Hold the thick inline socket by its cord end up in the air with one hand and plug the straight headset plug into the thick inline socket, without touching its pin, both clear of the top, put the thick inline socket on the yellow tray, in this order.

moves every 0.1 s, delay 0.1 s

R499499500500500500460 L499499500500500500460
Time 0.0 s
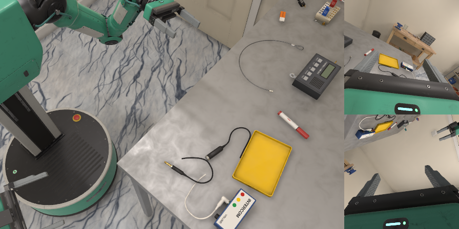C561 R429686301590507542462465586110e318749299 L511672423573507432438464430110e432746493

R501500502498499500460 L500501498501501500460
R505502504496497500460 L501503495502503499460
R512506509492494499500 L504508488505506498460
R521511515487490499500 L507513481507510497500
R528515520482486499460 L509518474510514496500
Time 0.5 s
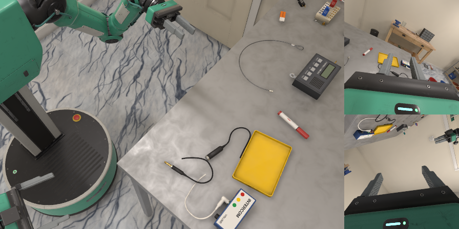C561 R434689305586512549455476586074e323747296 L513676418567510426432470434041e434744495

R533517522479483499461 L511521470512516495500
R534518523477482499500e540483485 L512523468513517494500
R534519523477482499500e542481487 L512524468513518494500
R533520522477482499500e542479489 L511524469513518495500
R533520521477482499500e542477490 L511524469513518495500
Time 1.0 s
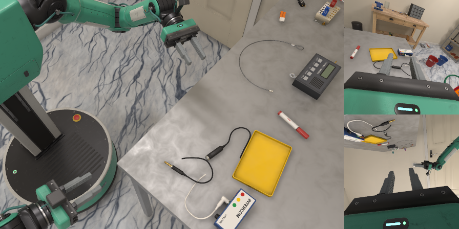C561 R455700318566536566427512567035e343738289 L521690400541525412411492456041e446734501

R532519520477482499500e543476493 L511525469514518494500
R532519519477483499500 L511525470514519494500
R531520518476483499500 L510524471514519494500
R530520518476483499500 L510524472513518494500
R529520517477482499500 L510524473513518494500
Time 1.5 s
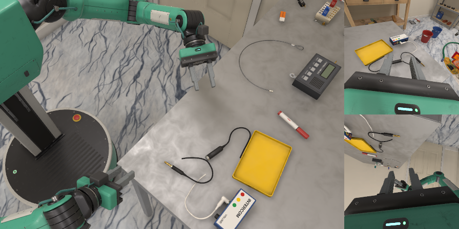C561 R472711328546563563411534530035e365725287 L528704384515544412401509488041e464722497

R529520516477482499500 L510525473514518495500
R529520514477482499500 L510524474514518494500
R528520513477483498500 L509524475514518494500
R527520513477483498500 L509524477514518494500
R526519512476483498500 L509524478514518494500
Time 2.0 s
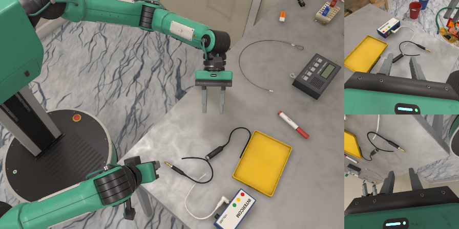C561 R488723336529585544410539484035e384709291 L534718371493565424404517524041e479716480

R525519511476482499500e534474523 L509525480514518494500
R524520510477482499500 L508525481513518494500
R522520509477483499500 L508525483513518494500
R520520507477483498500 L507524484514518494500
R518520506477482498500 L506524487514518494500
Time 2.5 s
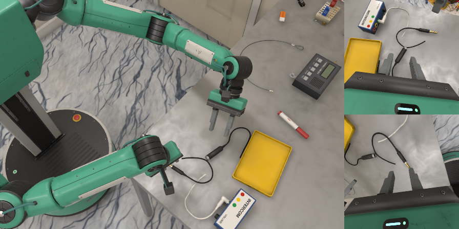C561 R501734340521597513423525442035e400697303 L539732362478582448420515558041e488710458

R515520504477482498500 L505525490514517494500
R511519502478483498500 L504524494513516494500
R506518500480485499500 L502521498511515495500
R503514499485489499500 L500515500509511496500
R500509499490493499500 L499510501506507497500
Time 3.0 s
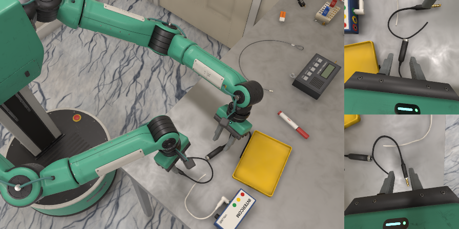C561 R506744341523596486442502419035e406692312 L540743360474592472439507579041e491705444

R498504499495496499500 L499505501503504498500
hold
R498499500500500500500
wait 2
R499499500
hold
L497497500
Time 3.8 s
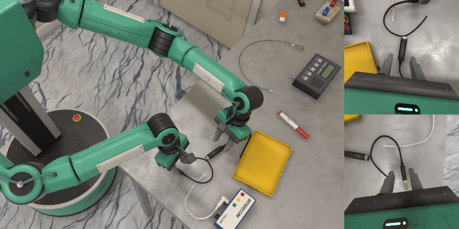C561 R506745341524596483444500417035e406692313 L540744360474593474441506580041e492705442

hold
hold
hold
R498502500500500500490 L499502499500500499490
R497505499 L500505499
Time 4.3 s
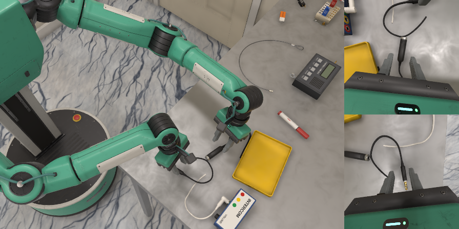C561 R505745341524596483444500417035e406692313 L540745360475593474441507580031e492705443

R497508499500501500500 L500509499
R497510499 L501511499501500500500
R498511500 L500512499
R498510500 L499510499
R498507500 L498508500
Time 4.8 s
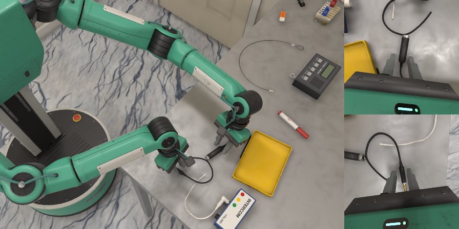C561 R505751340524596483443500418025e406695313 L541750359475593475441506580031e491706441

R498505500 L499506500
R499504500 L499504500
L498502500
R498500500
R498499500 L499499501
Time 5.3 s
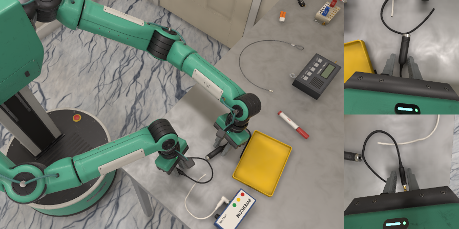C561 R505753341524596483443500418025e406696314 L541753359475593474441506580031e490707441

Le498503495
hold
hold
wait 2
R498498500
R497497500
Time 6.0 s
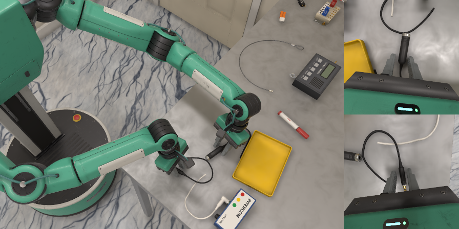C561 R505753341524596483443500418025e406696314 L541753360475593474441506580031e490708441

hold
hold
hold
L498499500
L498500500
L498501500
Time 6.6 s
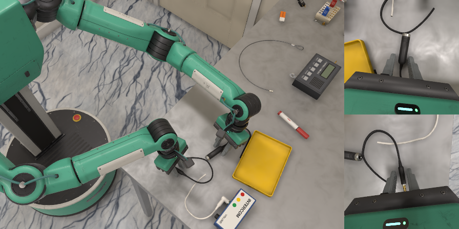C561 R505752341524596483443500418025e405696313 L541753360475593474441506580031e490708441

L499501500
L499502500
L499499500
hold
hold
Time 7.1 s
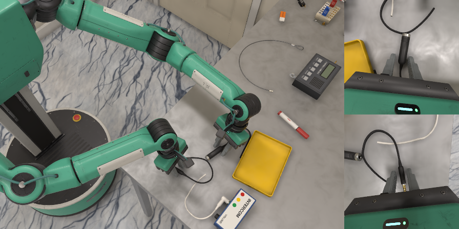C561 R505753341524596483443500418025e405696313 L541753360475593475441506580031e490708440

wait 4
R499500500
R499501500
R498502500
R498501500
R498501500
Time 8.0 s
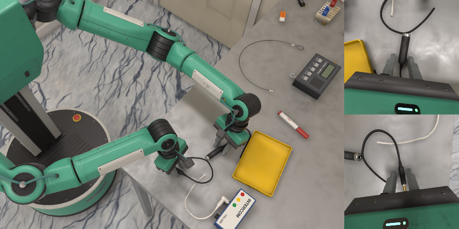C561 R505753341524596483443500418025e405696313 L541753360475593474441506580031e490708440

R498502500
R499499500
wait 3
R498499500
hold
R498499500500500500475 L499499500500500500469
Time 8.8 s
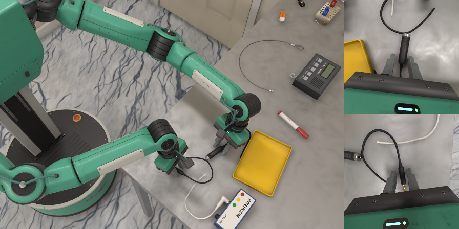C561 R505753341524596483443500418025e405696313 L541753360475593474441506580031e490708440

hold
hold
L498498500
hold
hold
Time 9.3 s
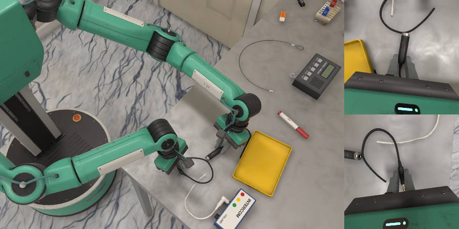C561 R505753341524596483443500418012e405696313 L541753360474593475441506580017e490708440

hold
R499497499 L499494500500499500500
R499494499 L498489500500497501500
R499490500501500499500 L496481500500493503500
R499486501502500498500 L492476501500488506500
R499481501502501498500 L487474502500483509500
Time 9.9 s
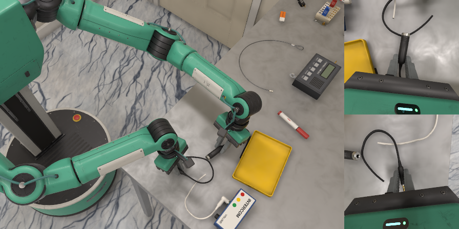C561 R505750340525596485443501418011e405695312 L540746360473592472433503574017e491707442

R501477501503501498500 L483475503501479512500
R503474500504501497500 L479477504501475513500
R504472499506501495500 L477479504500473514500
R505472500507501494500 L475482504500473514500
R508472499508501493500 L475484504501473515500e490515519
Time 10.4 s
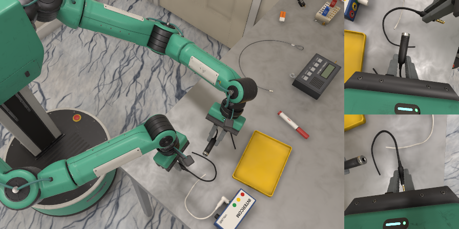C561 R507739341530595491442511419011e404691307 L531736361468586461410487542017e488711453

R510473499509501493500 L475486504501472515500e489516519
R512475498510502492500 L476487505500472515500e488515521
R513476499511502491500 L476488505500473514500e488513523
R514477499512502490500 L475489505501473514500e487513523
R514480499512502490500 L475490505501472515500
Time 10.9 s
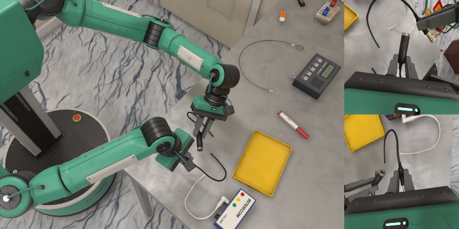C561 R513726340542590506442532425011e403690304 L519730364471579446407462495017e482718465

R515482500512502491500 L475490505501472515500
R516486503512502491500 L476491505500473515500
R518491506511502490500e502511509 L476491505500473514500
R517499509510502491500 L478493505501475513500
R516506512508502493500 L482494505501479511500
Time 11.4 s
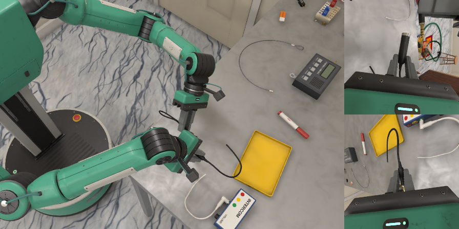C561 R523719342558578524448558438011e403694306 L506725366483573433437440451017e475723478

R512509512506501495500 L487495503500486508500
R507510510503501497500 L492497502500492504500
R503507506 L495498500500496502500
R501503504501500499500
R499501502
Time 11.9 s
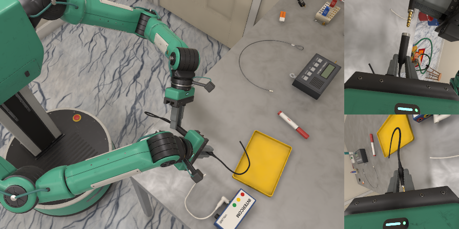C561 R528724347562573528450564442011e404697310 L502724367488572431450436442017e473724481

hold
hold
hold
hold
hold
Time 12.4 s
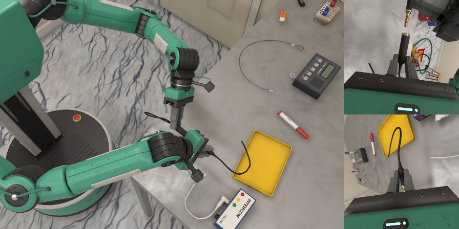C561 R528724347562573528450564442011e404697310 L502724367487572431450436442017e473724481

hold
hold
R496499500
R494498501500500501500
R492498502501500501500
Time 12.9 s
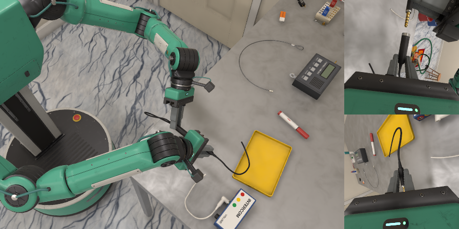C561 R527724347562574528450564442011e403697310 L502724367487572431450436442017e473724481

R493498503501499501500
R494500503
R495499503
R494498503
R494498503
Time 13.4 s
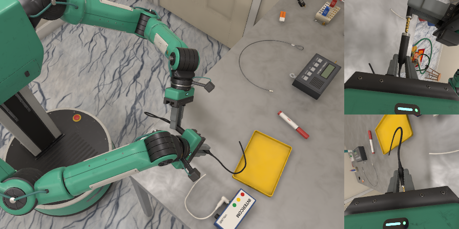C561 R525724348561574529449564442011e402699308 L503724367487572431450436442017e473724481

R494499503
R495499504
R496498502
R497498501
hold
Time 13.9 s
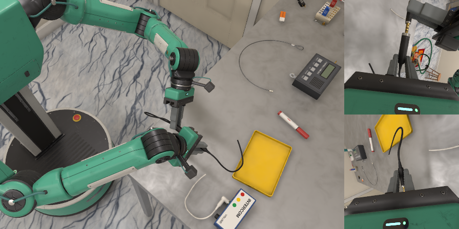C561 R523724350561574529449564442011e401699307 L502724367487571431450436442017e473724481

hold
R495499503
R492499506
R490498508
R489498509 L500498500
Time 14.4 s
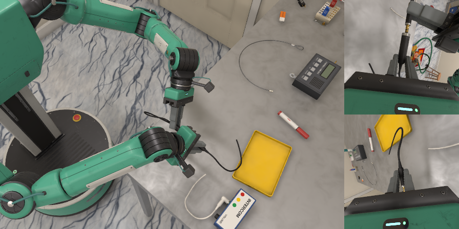C561 R521724351561574528449564442011e400700306 L502724368487572432450436442017e473724481

R489499510
R488499511501499501500
R487499512e498507502
R486499514
R485499516
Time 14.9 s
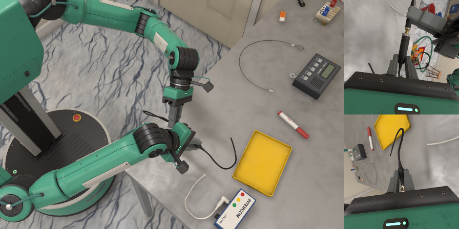C561 R518724353562574527449564443011e399703306 L501724368485572432450436442018e472723482

R486498515
R487499513
R488499514
hold
R492498510
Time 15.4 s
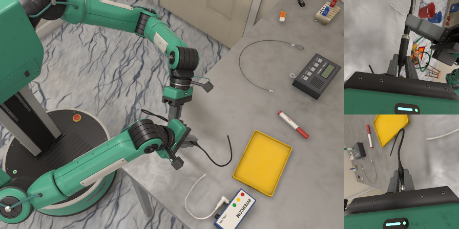C561 R516724355562574526449564443012e398704305 L501724368485572432449435443018e472723482

R496498506
R500498503
R502498500
R503498497
R503498496
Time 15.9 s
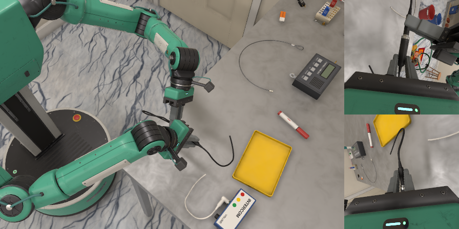C561 R518724355561574529449564442011e399702306 L502724367487572432450436442017e473723481

R503498495
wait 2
R500499496
hold
R498499500500500500500
hold
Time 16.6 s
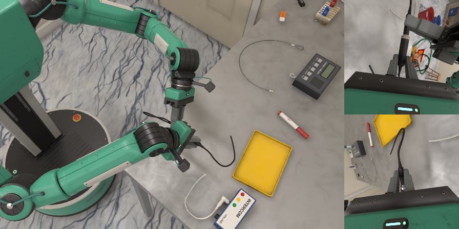C561 R518724355560574530450564442011e399702306 L503724367488572431450436442017e473724481

hold
hold
hold
R498499500
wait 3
R499499500500500500529
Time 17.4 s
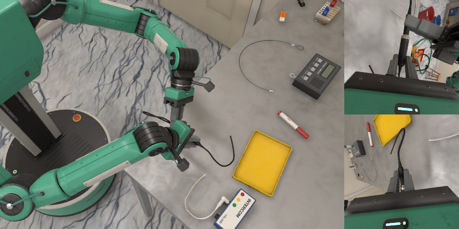C561 R518724355560574530450564442011e399702306 L502724367487572431450436442017e472724481

hold
R499498500
hold
R498498499
R497496496
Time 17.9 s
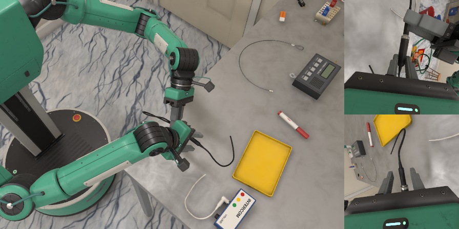C561 R518724355560574530450564442040e399702306 L502724367487572431450436442017e472724481

R495491492500501500500
R488483490
R481477490 L500499500
R476471489 L504499499501501498500
R473468488 L511500498502503497500
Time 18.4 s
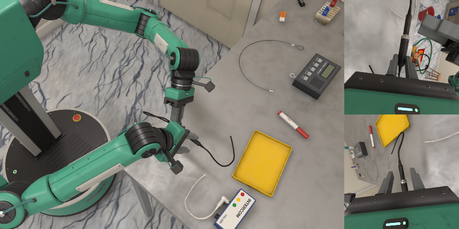C561 R510713349561574529449564443040e396700298 L504725367488572432449437442017e473723481

R472466487 L523501496503507494500
R473467487e489493482 L534502495504509492500
R475469489 L543503494505511489500
R478473490 L549504493505513487500
R484480493 L552505492506514487500
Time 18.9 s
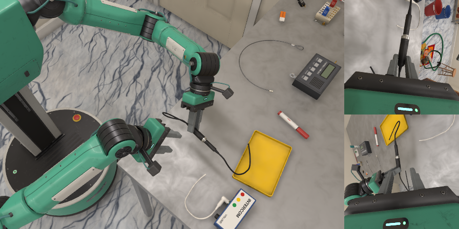C561 R499699344561574529449564443040e389696288 L522727365487579440431449448017e481717470

R489488495 L553506492506514487500
L553506493506514486500
R497497500 L552507493506514486500
L552508493507514486500
L552510493507514486500
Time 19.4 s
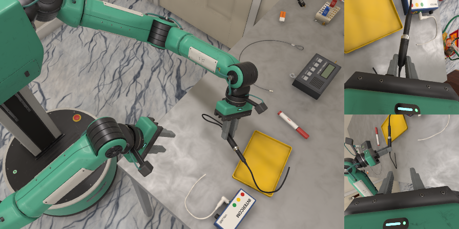C561 R496696343561574529449564443040e388694286 L550731361491587452410472465017e491706451

L552513493506514485500
L550517493506514485500
R499499500 L541521494506513486500
L531523495505511488500
L517520498503507492500
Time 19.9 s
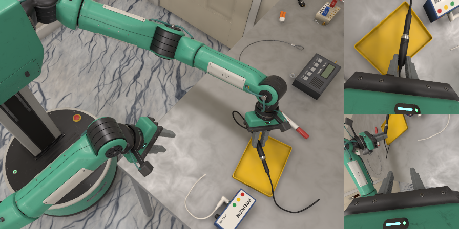C561 R496696342560574529449564443040e388694287 L575743358502593463401497488017e494694429

L505514500502503495500
L499507501
L498502501
hold
hold
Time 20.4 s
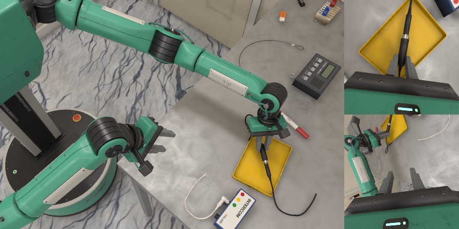C561 R496696342561574529449564443040e388694287 L576746358504593464401500490017e494694427

hold
hold
R498499500
L497497501
hold
hold
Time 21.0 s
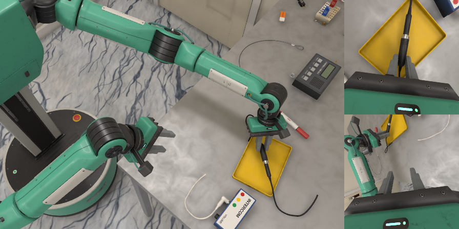C561 R496696342561574529449564443040e388694286 L575746358504593464401500490017e494694427

hold
hold
L498502499
L498505499
L498508499500500501500
L498510499
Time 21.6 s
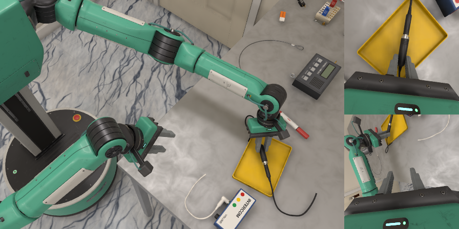C561 R496696342560574529449564443040e388694286 L576749357503593464401499490017e493694426

L498509499
L498507500
L498504501
L498502501
hold
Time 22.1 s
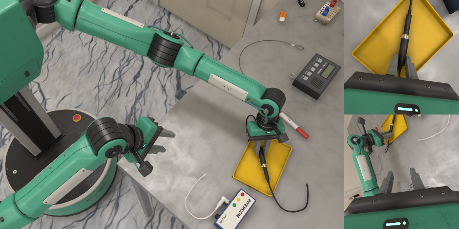C561 R496696342561574529449564443040e388694286 L576752357503593464401499490017e493694423

hold
hold
hold
L498498501
hold
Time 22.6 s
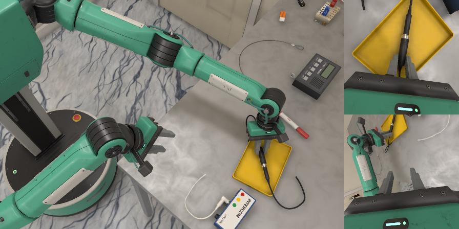C561 R496696342561574529449564443040e388694286 L576752357503593464401499490017e493694423

hold
L497498500
L497498500500500500516
hold
hold
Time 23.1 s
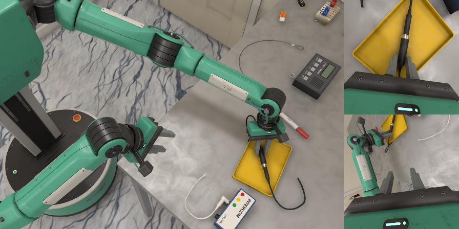C561 R496696342561574529449564443040e388694286 L576752357503593464401499490033e493694423

hold
hold
L497496502
L496492504
L495482509
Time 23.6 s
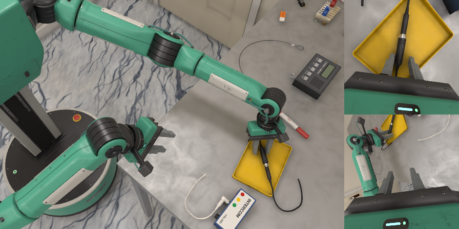C561 R496696342560574529449564443040e388694286 L575750358503593464401499490033e493694424

L494471516
L490463524
L486460530
L483459534
L480462537
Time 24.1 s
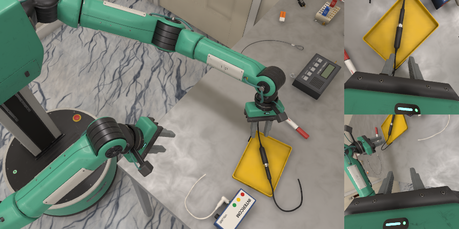C561 R496696342560574529449564443040e388694286 L570731372504593464401500489033e495696446

L479467537
L480472534
L484479526
L489487518e497501514
L494493509
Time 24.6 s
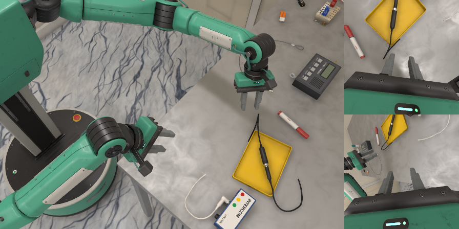C561 R496696342561574529449564443040e388694286 L563721386504593464401500489033e493695465

L497497503
hold
hold
hold
L498498500
